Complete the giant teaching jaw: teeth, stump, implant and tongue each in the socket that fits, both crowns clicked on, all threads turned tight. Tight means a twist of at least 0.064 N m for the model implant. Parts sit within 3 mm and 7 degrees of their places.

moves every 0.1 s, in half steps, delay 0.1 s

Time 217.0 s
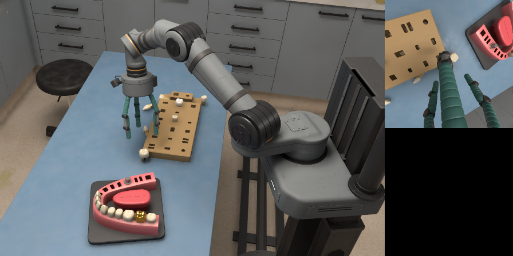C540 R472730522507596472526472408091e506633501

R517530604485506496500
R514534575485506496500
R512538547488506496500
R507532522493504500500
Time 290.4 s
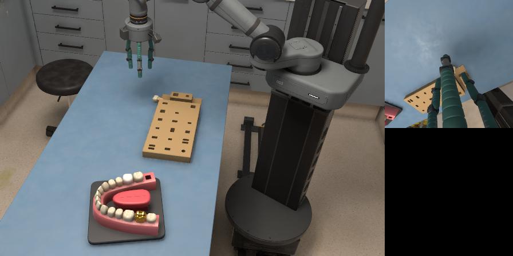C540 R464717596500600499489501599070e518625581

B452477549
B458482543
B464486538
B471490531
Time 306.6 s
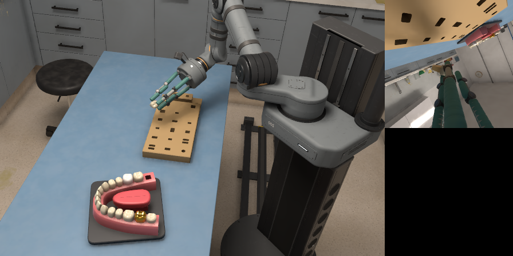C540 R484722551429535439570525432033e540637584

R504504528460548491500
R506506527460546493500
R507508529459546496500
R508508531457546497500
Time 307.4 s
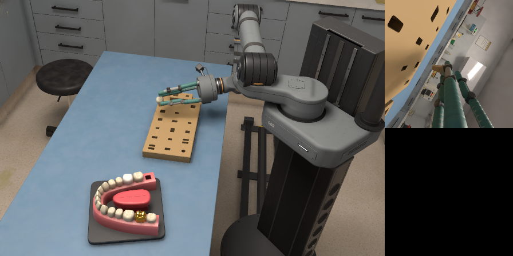C540 R488725564402515486509467406033e559656594

R509516525469534504500
R508524516478522503500
R508528512487512502500
R504518507496506501500
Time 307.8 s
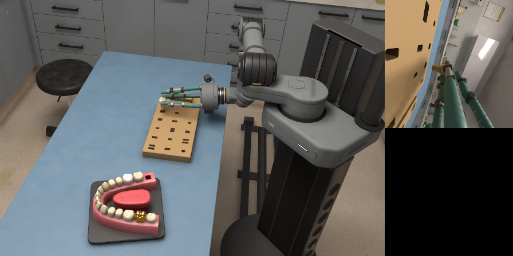C540 R490730568401511504491448415033e565668594

R501506504
R500500500500500500500
R499500498
hold
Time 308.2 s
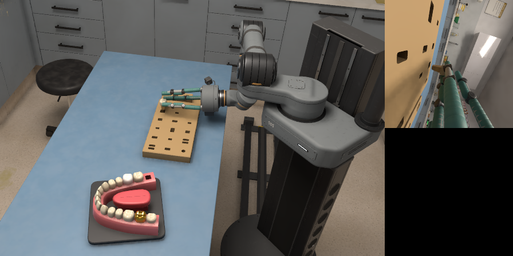C540 R490731569401511506489447416033e565671594

hold
R499506498498498501500
R498514497497496502500
R499518498497496502500
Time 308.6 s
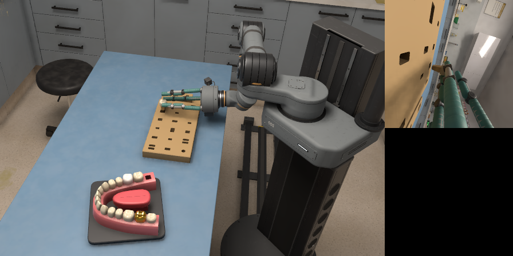C540 R490732568401511505490446416033e565672594

R500518500
R500516500
R500516500
R498516501
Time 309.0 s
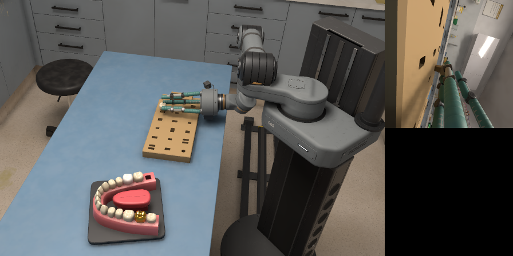C540 R490736568401510503492445417033e565676594

R498512501501500497500
R498508501499500484500
R496506501499498469500
R494504499499498462500
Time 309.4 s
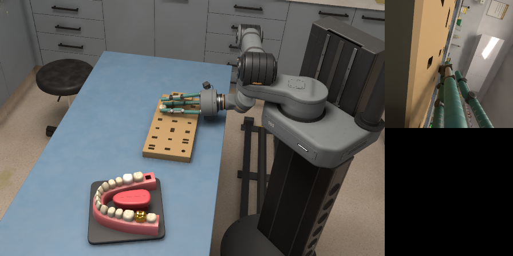C540 R489739569402517503488446417033e564675594

R494504499498498465500
R499502498499498477500
hold
R500502500
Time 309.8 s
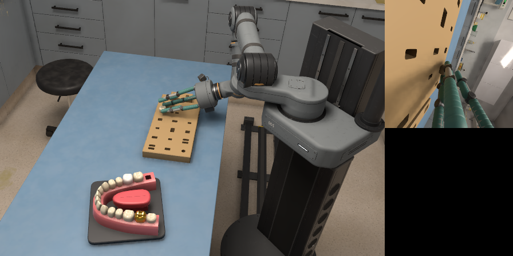C540 R489739568407537501478449417033e556658593

hold
R500502500500500500510
R500502500500500500507
hold
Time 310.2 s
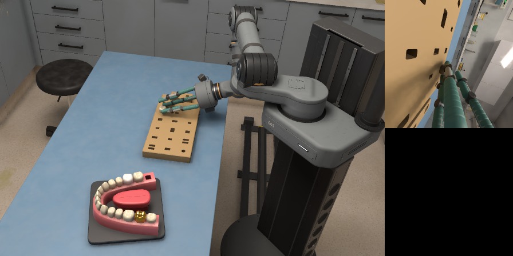C540 R489739568407537501478449417036e556658593

hold
R503498501
R516492499
R529488500503500501500
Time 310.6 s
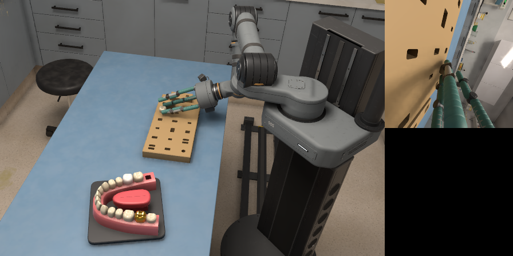C540 R489739568407537501478449417040e556658593

R524488501518492495500e531470485
R510492501538482489500e502442453
R499494496554474483500e481430438
R498494497562470481500e476430432
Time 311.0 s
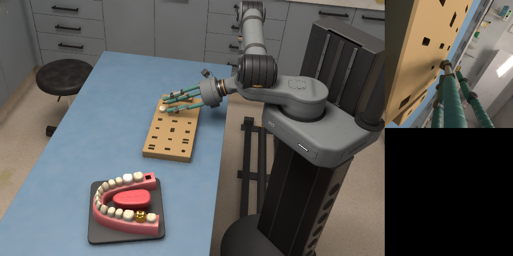C540 R493737568409542501484467407040e561652590

R500492500564466481500
R501492502565464478500
R498496501562462478500
R494496499560458479500
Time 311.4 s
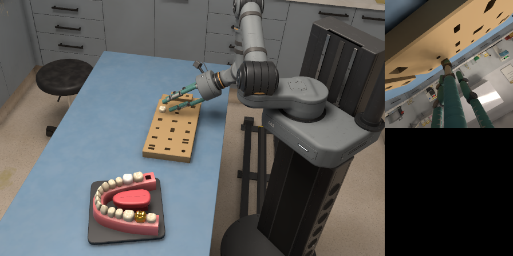C540 R493735568416554501508515401040e556638576

R496496501559456480500
R497496499557456481500
R497496499556454480500
R497496499553452479500
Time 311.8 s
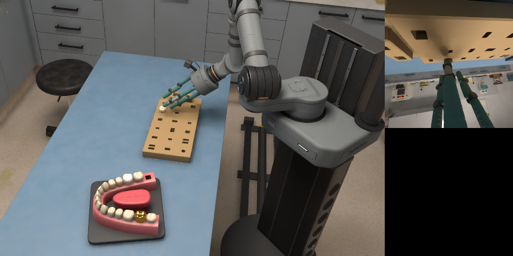C540 R492735568424565501542550425040e550628565

R497498499553448479500
R497498499552448480500
R496498501547446481500
R494498499546444479500
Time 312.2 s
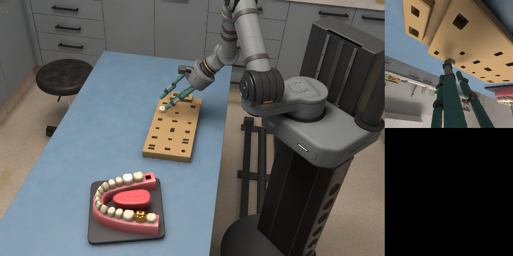C540 R492734568434576501572563470040e546621554

R496498501544444480500
R496500498542440480500
R496500501540438481500
R496500501537438480500
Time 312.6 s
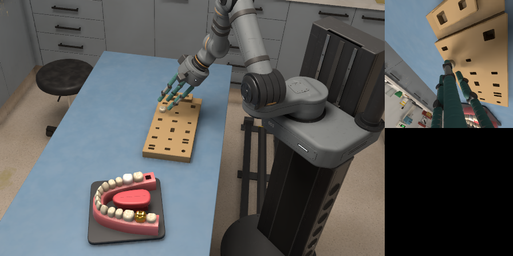C540 R491734568446584500582552525040e542617547

R496500501536438481500
R496500501533436481500
R497500499530434480500
R496500501530434480500
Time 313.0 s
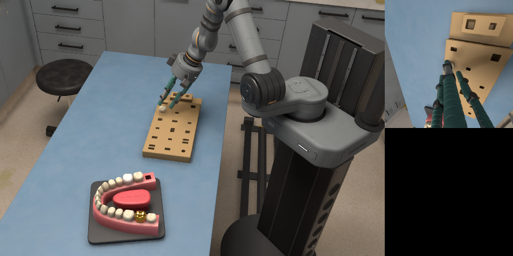C540 R490734568459591500563529572040e537615544

R496502501526432481500
R496502501523430480500
R496504501521430481500
R496504501518430481500
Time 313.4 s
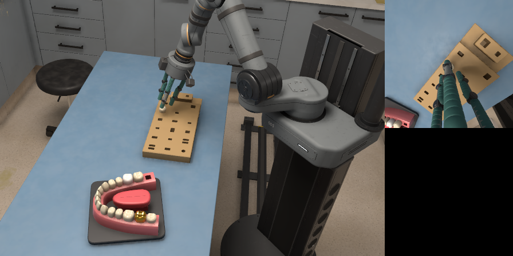C540 R489734568473596500521506598040e531613544

R496502498516430480500
R496504501514428481500
R497506499509426482500
R497506499507428481500
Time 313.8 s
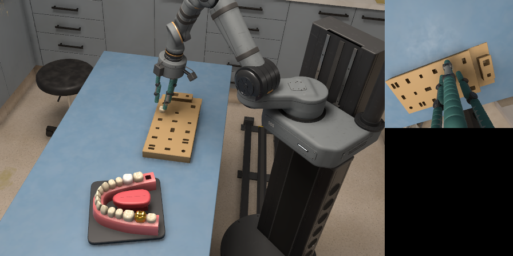C540 R488735568486599499467496594040e525613544

R497504502506436484500
R496506501504444485500
R498506501502454489500
R500504500501466490500
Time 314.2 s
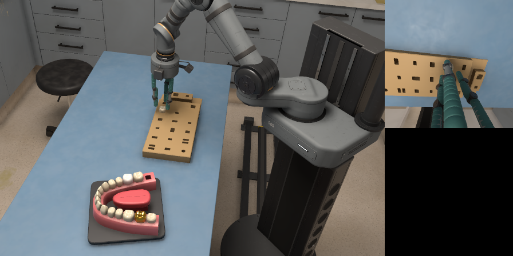C540 R487736568499600499428499570040e519616545

R500502500499482496500
hold
hold
hold
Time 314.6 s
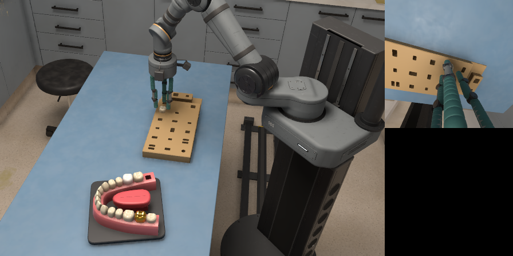C540 R487736568501600499421502561040e517617546

R500518500500500500500
R499532498501498502500
R499528498
R500514500500500500461
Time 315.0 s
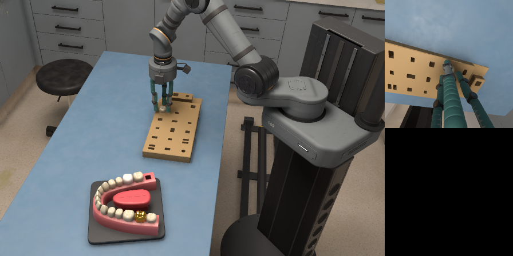C540 R487741568501600499420501560040e516619547

R500506500500500500500
R500502500
hold
hold
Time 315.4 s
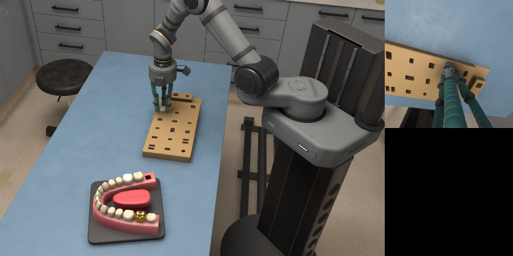C540 R487742568501600499420501560028e515620547

hold
hold
hold
R500496500
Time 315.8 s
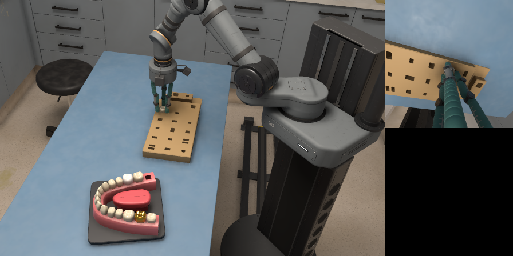C540 R487742568501600500420501560027e515620547

R500474500
R501450494500502500500
R499444469500516500500
R497454437500532500500
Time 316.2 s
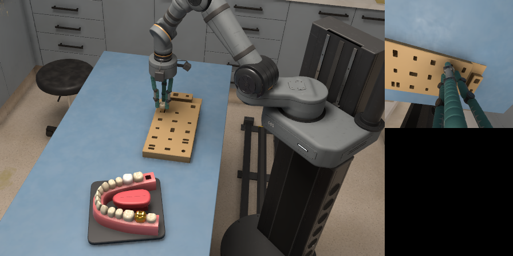C540 R487735567500600500421500562027e518616545

R493466403501542497500
R492474380501544497500
R492480373499542498500
R493484370499540498500
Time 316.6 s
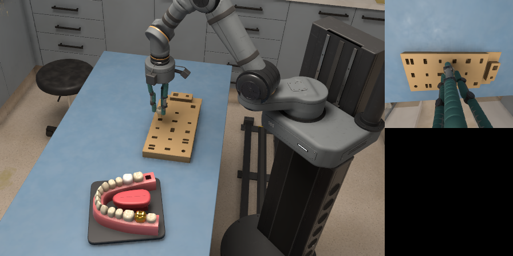C540 R486727546501600500443500582027e520610530

R491488371499540498500
R490492370498540501500
R491494371498538501500
R493496370498538501500
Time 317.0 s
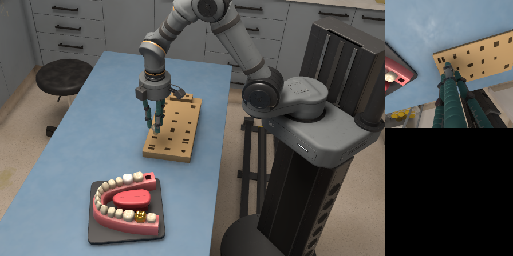C540 R484725518501600500470500595027e522607510

R491500371500540500500
R491502374499540498500
R492504383497538499500
R494508401498536501500
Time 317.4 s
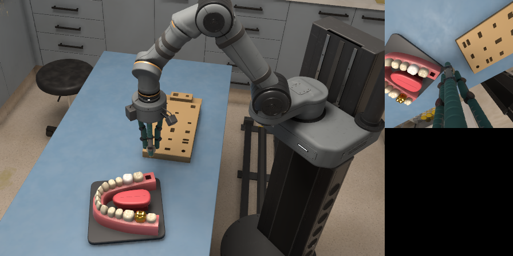C540 R482725491502600500498500600027e523608492

R496514426498534501500
R496516447498528501500
R497510473498516501500
hold
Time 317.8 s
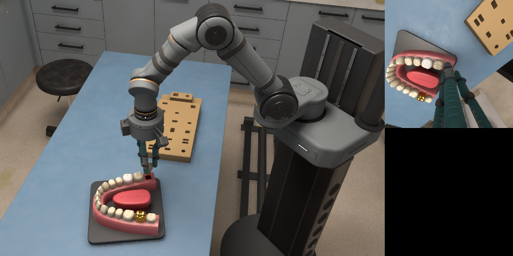C540 R482728476502600500521500598027e522611482

hold
hold
R501508502500506500500
R501516502501510502500
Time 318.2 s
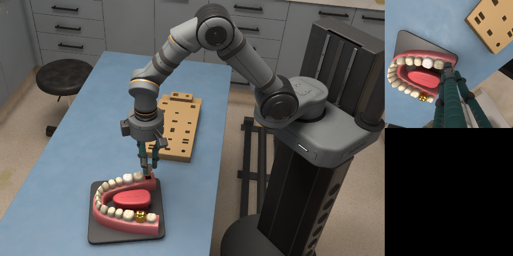C540 R482728476501600499522501598027e522612481

R501518502
R500518500
R498522501
R498528501
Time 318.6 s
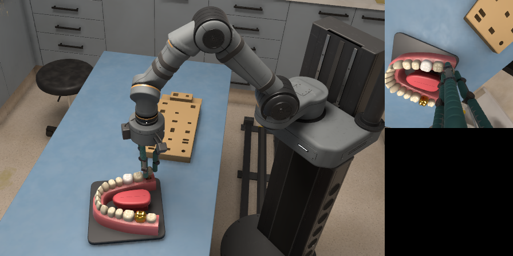C540 R482732476501600500526500597027e521613481

R498524501498500501500
R500514500
hold
R500502500
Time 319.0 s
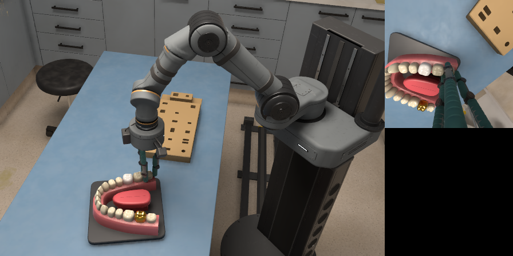C540 R482736476501600499526501597027e518616481

hold
hold
R500500500500500500510
R499500503500500500507
hold
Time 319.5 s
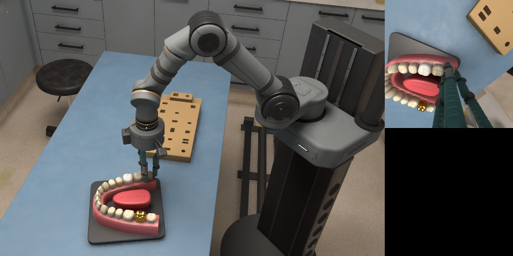C540 R482737476501600499526501597030e518616481

R500500500
R502498499
R502482499
R500462500
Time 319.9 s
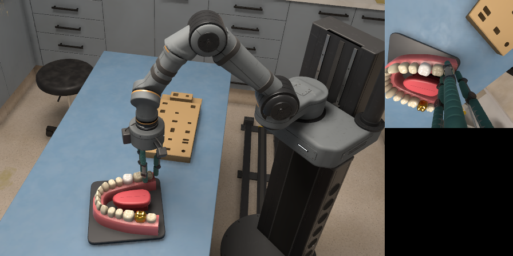C540 R482736476501600499526501597034e518616481

R500440500
R501426502500500500526
R508416504
R515412504
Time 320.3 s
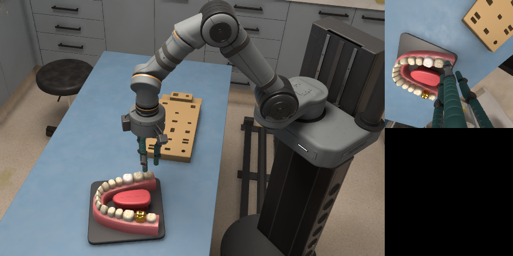C540 R482722476500600499526501597037e525609482

R523418506
R526430509
R526446509
R522462507
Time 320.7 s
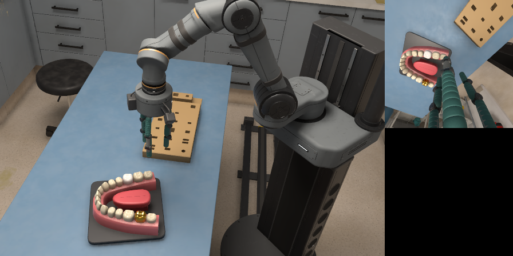C540 R487706478499600499526501597061e536601484

R512480504
R504494502
hold
hold
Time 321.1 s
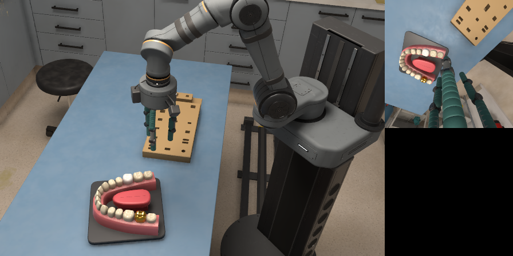C540 R489702479500600499526501597061e541599485

hold
hold
hold
hold
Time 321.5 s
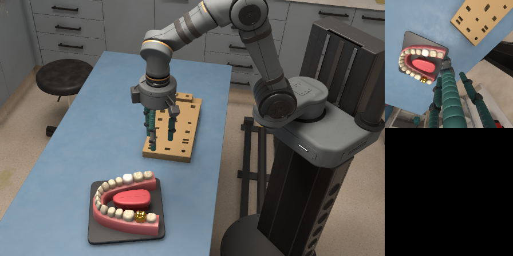C540 R489702479500600499526501597061e541599485

hold
hold
hold
hold
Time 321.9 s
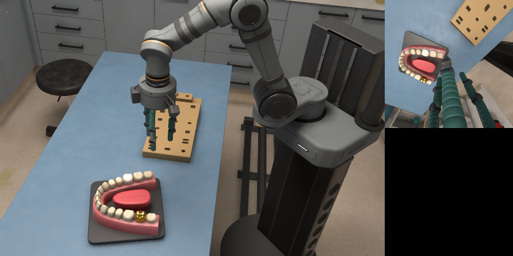C540 R489702479500600499526501597061e541599485

done
